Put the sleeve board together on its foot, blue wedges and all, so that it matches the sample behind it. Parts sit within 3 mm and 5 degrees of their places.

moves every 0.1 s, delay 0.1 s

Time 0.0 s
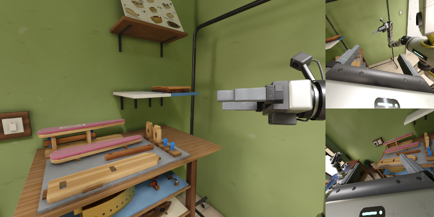C509 R531509332411507545545527585110e589577311 L431501281593507537531543415110e383562227 E467509

hold
R500498500 L500498500
R500493500e500493500 L500493500e500493500
R500487500e499487500 L500487500e500487500
R500481500e500481500 L500481500e500481500
R500476500e502476500 L500476500e500477501
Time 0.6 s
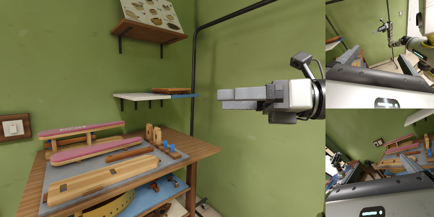C509 R531509332411507545545527585110e589576311 L430501281593507537531543415110e383561227 E467509

R500474500e502474500 L500474500e500475501
R500476500e501476500 L500476500e500476500
R500477500e501477500 L500477500e500477500
R500478500e500478500 L500478500e500478500
R500479500e499479500 L500479500e500479500
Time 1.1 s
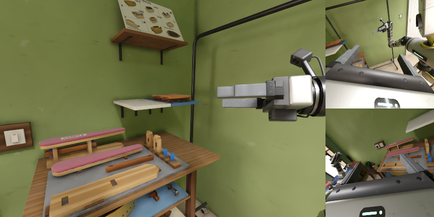C509 R531507332411507545545527585110e590575311 L431500281593507537530544415110e383560228 E467509

R500479500e500479500 L500479500e500479500
R500479500e500479500 L500479500e500479500
R500479500e500479500 L500479500e500479500
R500480500e499480500 L500480500e500480500
R500480500e499480500 L500480500e500480500
